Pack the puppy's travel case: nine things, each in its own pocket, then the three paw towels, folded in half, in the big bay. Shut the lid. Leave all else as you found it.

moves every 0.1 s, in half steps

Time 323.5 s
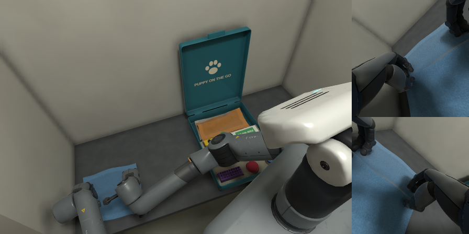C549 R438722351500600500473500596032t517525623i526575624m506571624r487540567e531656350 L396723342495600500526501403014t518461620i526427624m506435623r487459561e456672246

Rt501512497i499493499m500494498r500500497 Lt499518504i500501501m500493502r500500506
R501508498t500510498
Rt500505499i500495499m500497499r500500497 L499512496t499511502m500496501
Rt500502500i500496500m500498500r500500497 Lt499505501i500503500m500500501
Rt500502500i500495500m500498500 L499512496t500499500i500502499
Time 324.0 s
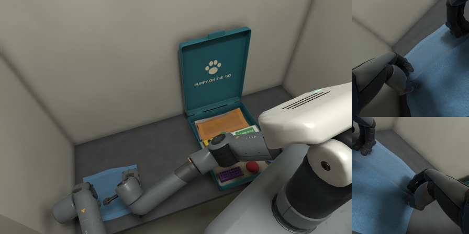C549 R437722351500600500473500596020t518534621i526572624m506567623r487540562e531656350 L396722341495600500526501403031t517476623i526427625m506430624r487460567e456672246

Rr500500497 Lt500493499i500504499m500503499r500500498
R502508501t500501500m500498500 L500510494t501488498i500506499m500505498r500500497
Ri500495499m500498500r500501497 Lt501482496i499509499m500507498
Rt500504499i499493499m500497500 Lt502478493i499513497m500509497r500500497
Rt500507499i499492499m500496499 Lt502483494i499515497m500508498r500500497
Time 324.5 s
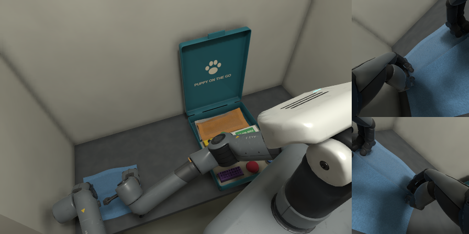C549 R437722352500600501473499596016t518536621i526571624m506565623r487541558e531656350 L396723341496600500526501403005t518456619i526431624m506438622r487460563e456672246

Rt501514495i499488497m500492497r500501499 Lt501489496i499514497m500507498
Rt502516494i499486497m500490497 L499510496i499511498r500500497
Rt502514494i499487497m500491497r500501499 Lt501492497i499512497m500506498
Rm500492497r500501499 Lm500506498r500499497
Rt502513495i499490498m500491497 L500510494t501490496i499512497m500507498
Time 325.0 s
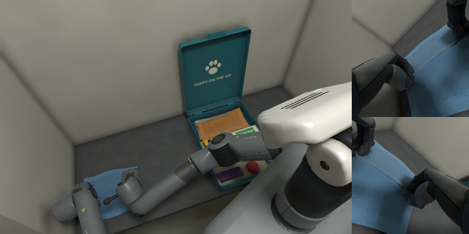C549 R437722352500600500473499596005t517542620i525564623m506561623r486542557e531656350 L396723342496600500526501403000t519454619i525435624m506441622r487459559e456672247

R501508498 Lr500499498
Rt502514494i499490497m500490497 Lt501489496i499512497r500499498
Rt502515494i499489497 L500510494m500508497
Rm500490496 Lt501488495i499512497r500499499
Li499513497m500509497
R501508496t502516494m500489496 Li499513496
Lt501487494m500509496
Rt502516493i499489496 Lt501486494i499513496m500509496
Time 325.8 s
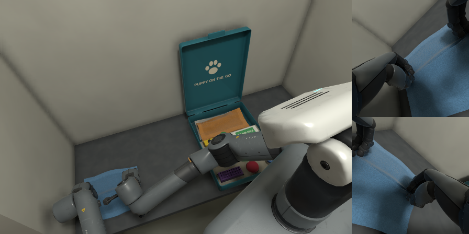C549 R437722352500600501473499596004t517542621i525563624m506561624r486543556e531656350 L396722342495600500526501403000t518455620i525437624m506442623r486457556e456672247

Rt502517493i499488497
R503506497i499488496m500488495
Li499514496m500510496
R501508498 L500510494
Lt501485493i499514495
R502508499 Lm500511495
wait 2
R501506498
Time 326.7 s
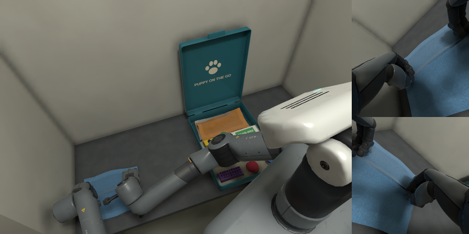C549 R437722351500600500473500596003t517542621i525562624m506561624r486543556e531656350 L396722342495600500526501403000t518455620i525438625m506442624r486457556e456672246

R500502500e498494508 L500508494
R500496500e496488513
R500492500e498488514 L499506496
R500488500e496488513 L499504496
R501488502500502500500m500488495e496486513 L499502496
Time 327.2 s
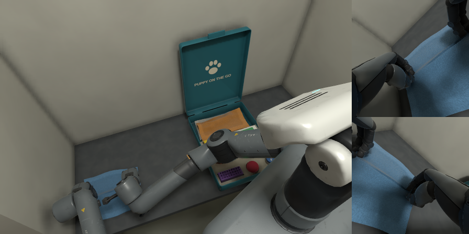C549 R437721351500600500473500596003t517542621i525562624m506560624r486543556e530654353 L396722342496600500526501403000t518455620i525439624m506442624r486457556e456672246

R499486502e497486511 L499500496
R499486502e497486511 L499500498
R501486502t503518492 L498500499
R501488502 L500500500498500499500t501485493m500509495
R501488504 L500498500t500495498i500504498m500502498r500501502
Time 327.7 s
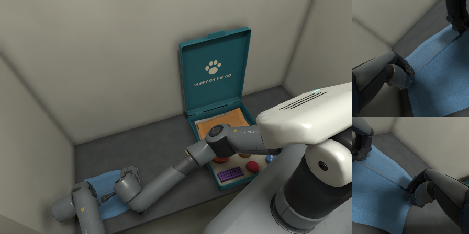C549 R437717352500600500474500596003t517542621i525562624m506560624r486543556e529651356 L396722341496600499526500403000t518455620i525439624m506443623r486457556e456672247

R499488502 L498496499t499516503i501491501m500488501r500501505
R500490500498500499500 Lt498530503i502482500m500479501r500502509
R500492500 L500498500t498533503i502481501m500479502r500501508
Lt499520501i501488500
Lm500495500r500500502
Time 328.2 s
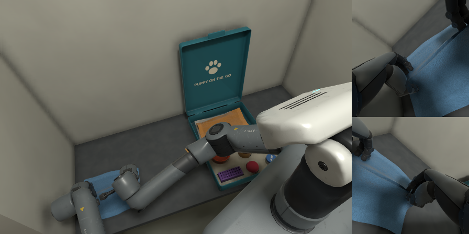C549 R437715352500600499474501596003t517542621i525562624m506560624r486543556e529650357 L396721341496600498526499403048t517485624i526421625m506421625r487459566e455672247

R500500500 Lt500501500
hold
L499500498500498500500
hold
hold
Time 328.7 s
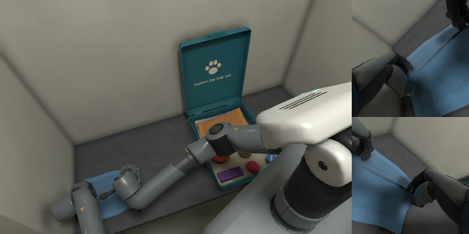C549 R437715352500600499474501596003t517542621i525562624m506560624r486543556e529650357 L396721341496600498527499404050t517486624i527420625m506420625r487459566e455672247

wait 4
Lt500497500i500501500m500501500
Lt501491499i500504500m500504499r500500499
Lt500496500m500504500r500500501
Lt500493499i500504500m500504500r500500499
Lt500502500i500501500m500501500r500500501
Lt500502500
Lt500501500i500501500m500501500
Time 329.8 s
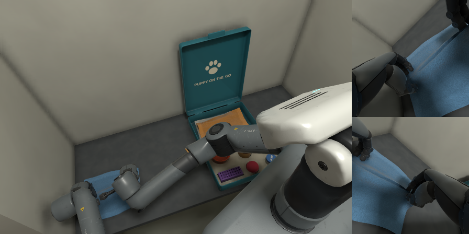C549 R437715352500600499474501596003t517542621i525562624m506560624r486543556e529650357 L396721341496600498527499404041t517481623i526424625m506424624r487459567e455672247

Lt500492499i500504499m500504499r500500499
Lt500498500i500501500m500501500r500501500
Lt501491499i500505500m500504500r500500498
Lt500501501i500501501m500501501r500500501
Lt500497500i500502500m500502500r500499500
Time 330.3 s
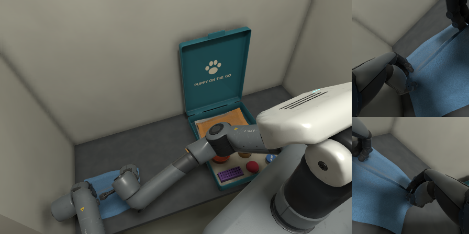C549 R437715352500600499474501596003t517542621i525562624m506560624r486543556e529650357 L396721341496600498527499404031t517475623i526428625m506428624r487460566e455672247

Lt500491498i500505499m500505499r500500498
Lt499500500i500501500m500501500r500500501
Lt500495499i500504499m500503499r500500499
Lt500504502i500500501m500501501r500500502
Lt500497500i500502500m500502500r500501500
Lt501488497i500506499m500506499r500500498
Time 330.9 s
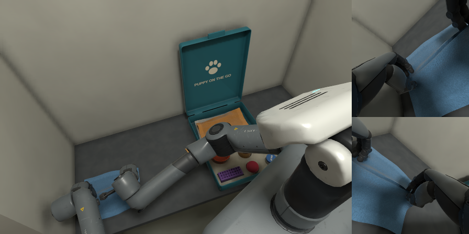C549 R437715352500600499474501596003t517542621i525562624m506560624r486543556e529650357 L396721341496600498527499404024t517472623i525431625m506431624r487460566e455672247

Lt500500501i500503500m500503500r500500501
Lt500498500i500502500m500502500r500499500
Lt499505502i500499501m500500501r500500502
Lt500499500i500501500
Lt501492498i500504499m500504499r500500498
Lt500499500i500504500m500504500r500501500
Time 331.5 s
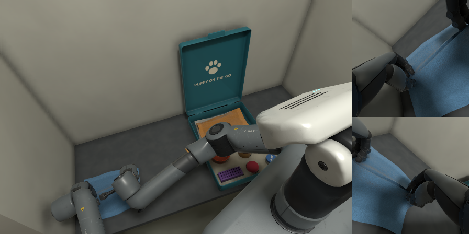C549 R437715352500600499474501596003t517542621i525562624m506560624r486543556e529650357 L396721341496600498527499404011t517464622i525437624m506437624r487460566e455672247

Lt500494498i500503499m500503499r500500499
Lt499504501i500499501m500500501r500500501
Lt500499500i500501500m500501500
Lt501492498i500505499m500504499r500500498
Lt502483494i499509497m500508496r500500497
Lt501488496i499506498m500506498
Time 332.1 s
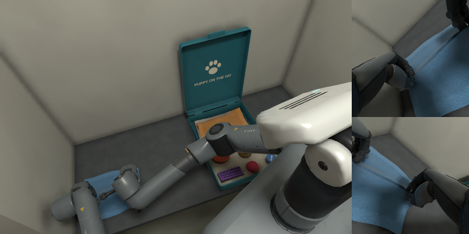C549 R437715352500600499474501596003t517542621i525562624m506560624r486543556e529650357 L396721341496600498527499404000t518458621i525442623m506442623r487460564e455672247

Lt501488496i499507498m500506498r500500497
Lr500500497
Lt502485494i499509497m500507497
Lt502483492i499511496m500508496r500500497
Lm500509496
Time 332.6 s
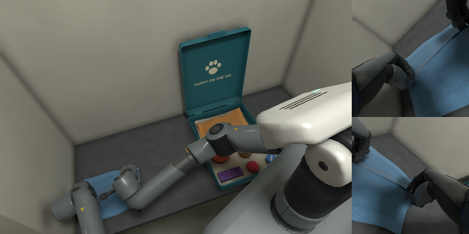C549 R437715352500600499474501596003t517542621i525562624m506560624r486543556e529650357 L396721341496600498527499404000t517457621i524442624m506444623r487460560e455672247

Lr500499497
Lt503483492
Li499511496
Lr500499499
Lm500509496
Lr500499499
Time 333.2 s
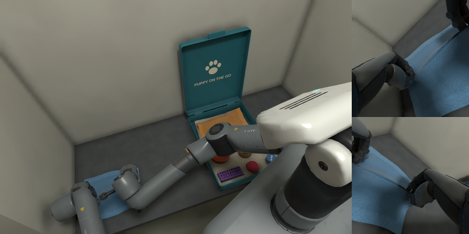C549 R437715352500600499474501596003t517542621i525562624m506560624r486543556e529650357 L396721341496600498527499404000t517456621i524443624m506445623r487458557e455672247

Lt503483492i499511496
Lt502487494
Li499510496
hold
Li499511496
hold
L502498501t502492496i499508497m500501499r500500501
L502496501t500510503i501494500m500488503r500501504
L502492501t499532505i502481501m500476504r500501505
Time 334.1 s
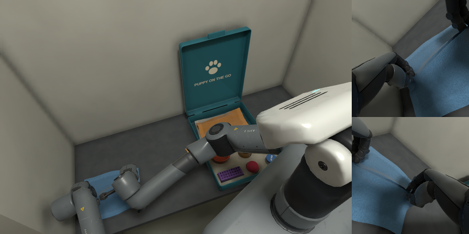C549 R437715352500600499474501596003t517542621i525562624m506560624r486543556e529650357 L396720341496600498527499404000t518451619i524442624m506448621r487458558e455672247

L501488502501502498500t499536505i502477501m500472503r500503507
L501488502t499531502i502480500m500478501r500501507
L501490502501500498500t500515500
L501494502
hold
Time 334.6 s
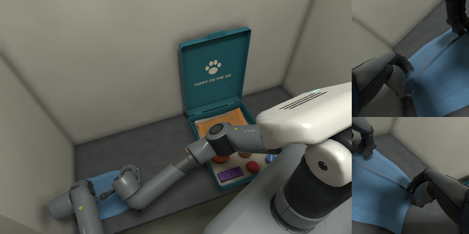C549 R437715352500600499474501596003t517542621i525562624m506560624r486543556e529650357 L396718342498600499526499403055t517489624i527418624m506417625r487460567e455671247

hold
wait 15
L500502500
L500504500
L500508500
L500510500502500501500
